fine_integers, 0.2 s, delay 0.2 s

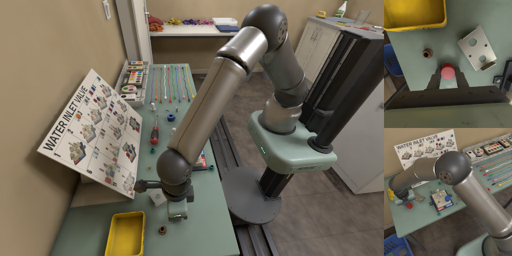R 514 327 841, 0 0 -100, -1 -100 0, 33. Base. Camera 515 555 1379, -11 -73 -67, -99 13 3
51371,32749,84088,-31404,132,43,3307,0,0,0

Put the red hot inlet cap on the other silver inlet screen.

51212,32313,85870,-31290,-2691,44,2701,1,2,0
